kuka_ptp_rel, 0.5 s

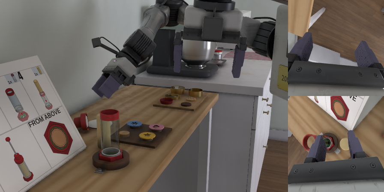R joints 111 43 -117 111 -125 42 81, 608 -156 1054, 69 29 -66, 22 -96 -19, 49. L joints 113 49 -87 109 112 -98 131, 461 215 1186, 4 -9 -100, -93 37 -7, 94. Torso joints 307. Base. Camera 723 804 1312, -23 -93 -28, -97 24 -1

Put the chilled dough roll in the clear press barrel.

R: PTP_REL {A1 -2.96, A2 1.95, A3 -0.35, A4 1.89, A5 -13.57, A6 -2.22, A7 -4.13}
L: PTP_REL {A1 -0.03, A2 -0.01, A3 -0.01, A4 0.05, A5 -0.02, A6 0.06, A7 0.05}
